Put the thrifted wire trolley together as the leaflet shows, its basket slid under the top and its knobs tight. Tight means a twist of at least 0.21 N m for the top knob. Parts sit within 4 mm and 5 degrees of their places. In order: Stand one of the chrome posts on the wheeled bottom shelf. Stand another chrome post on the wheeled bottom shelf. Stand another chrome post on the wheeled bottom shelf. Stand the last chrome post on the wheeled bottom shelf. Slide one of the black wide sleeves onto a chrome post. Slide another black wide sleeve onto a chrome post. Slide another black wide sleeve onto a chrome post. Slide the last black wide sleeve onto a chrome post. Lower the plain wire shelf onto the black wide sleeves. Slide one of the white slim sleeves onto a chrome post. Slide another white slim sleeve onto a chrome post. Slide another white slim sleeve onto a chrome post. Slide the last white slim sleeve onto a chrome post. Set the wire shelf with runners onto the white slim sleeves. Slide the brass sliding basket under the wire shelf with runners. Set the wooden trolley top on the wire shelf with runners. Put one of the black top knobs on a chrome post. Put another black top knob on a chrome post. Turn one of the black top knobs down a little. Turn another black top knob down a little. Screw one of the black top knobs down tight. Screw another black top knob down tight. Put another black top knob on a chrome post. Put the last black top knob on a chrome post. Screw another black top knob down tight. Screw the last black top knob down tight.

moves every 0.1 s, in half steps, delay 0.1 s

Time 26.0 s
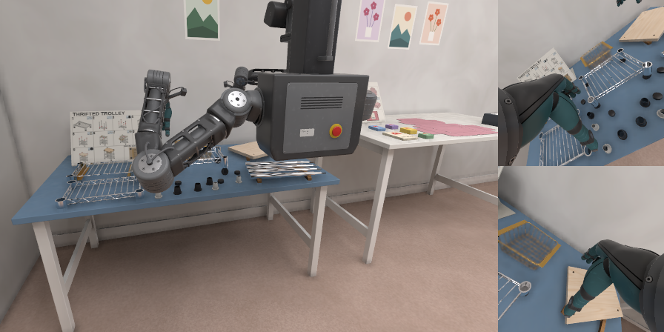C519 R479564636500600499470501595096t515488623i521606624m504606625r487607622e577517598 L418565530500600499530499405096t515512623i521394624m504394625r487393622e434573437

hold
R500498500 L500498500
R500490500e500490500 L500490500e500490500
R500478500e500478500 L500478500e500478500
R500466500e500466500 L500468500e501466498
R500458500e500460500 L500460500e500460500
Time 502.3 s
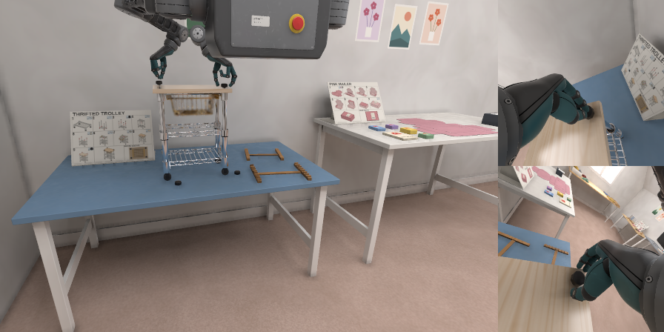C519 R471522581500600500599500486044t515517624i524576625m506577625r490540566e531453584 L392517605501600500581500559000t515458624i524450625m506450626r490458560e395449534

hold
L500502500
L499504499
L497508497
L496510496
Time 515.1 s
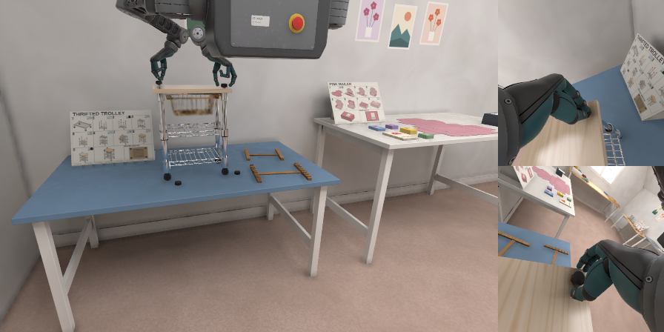C519 R471522581500600500599500486044t515517624i524576625m506577625r490540566e531453584 L392518606500600500581500559000t515459624i524450625m506450625r490458560e396450535

hold
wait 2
L499494501
L500490503m499501499
L499490504501500501500
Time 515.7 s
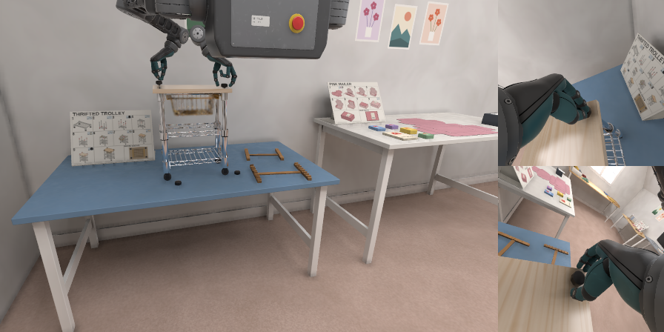C519 R471522581500600500599500486044t515517624i524576625m506577625r490540566e531453584 L392518606500600500581500559000t515459624i524450625m506450625r490458560e397450535

hold
hold
Lt501497499
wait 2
L500502500
L499506499
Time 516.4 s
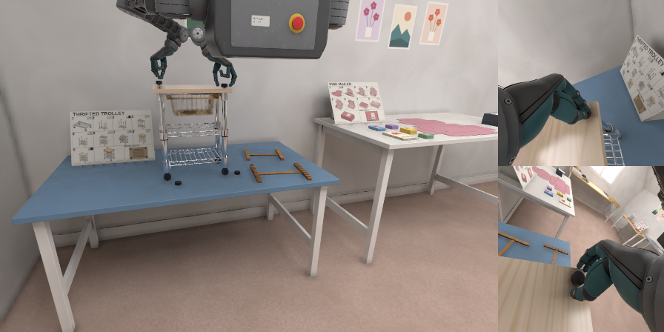C519 R471522581500600500599500486044t515517624i524576625m506577625r490540566e531453584 L392517607500600501581500559000t515458624i524450625m505450625r490458560e397449535

L497508497
L496510496
L497510497
L498510496
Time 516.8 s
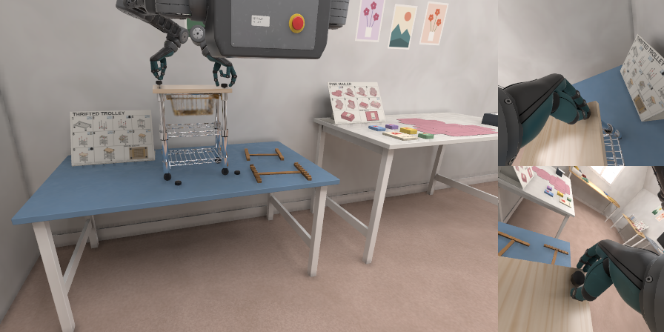C519 R471522581500600500599500486044t515517624i524576625m506577625r490540566e531453584 L391518607500600501581500559000t515458624i524450625m505450625r490458560e396450535

L500500500m501502500
L501500499
hold
hold
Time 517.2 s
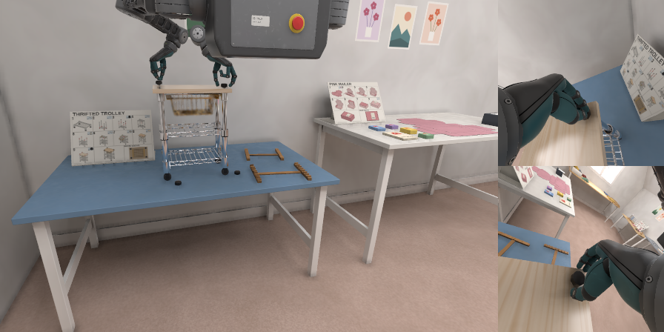C519 R471522581500600500599500486044t515517624i524576625m506577625r490540566e531453584 L391518606500600501581500559000t515459624i524450625m506451625r490458560e396450535

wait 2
L501498499
L503494500
L509490502m499501499
L512490505499500499500
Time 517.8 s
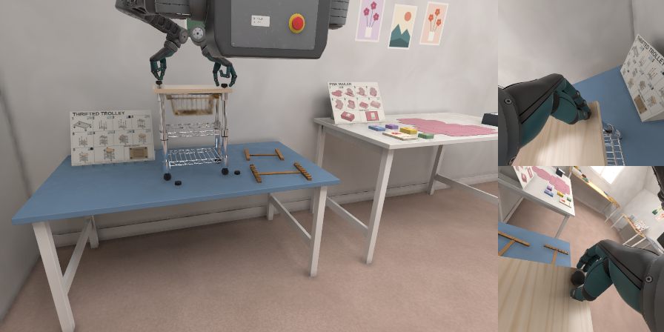C519 R471522581500600500599500486044t515517624i524576625m506577625r490540566e531453584 L391518606500600500581500559000t515459624i524450625m507450625r490458560e396450534

L510494504
L506500500
L501502499
hold
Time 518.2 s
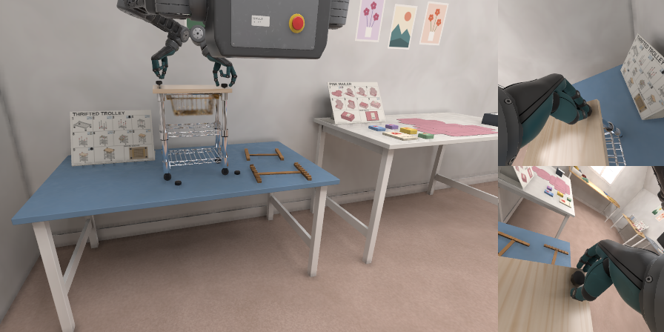C519 R471522581500600500599500486044t515517624i524576625m506577625r490540566e531453584 L393517607500600500581500559000t515459624i524450625m506450625r490458560e397450535

hold
hold
L500502500
L499506499
L497508497
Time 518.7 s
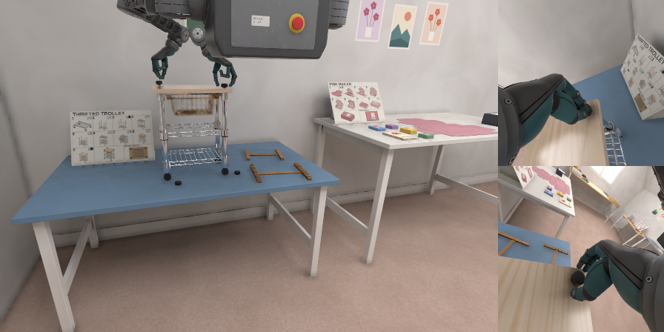C519 R471522581500600500599500486044t515517624i524576625m506577625r490540566e531453584 L393517607500600500581500559000t515459624i524450625m506450625r490458560e397450535

L497510495
L498510496
L499510499
L500500500
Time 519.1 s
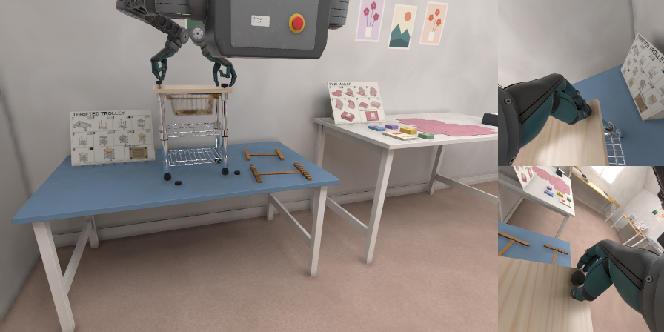C519 R471522581500600500599500486044t515517624i524576625m506577625r490540566e531453584 L393519606500600500581500559000t515459624i524451625m506450625r490458560e396450535

hold
hold
hold
hold
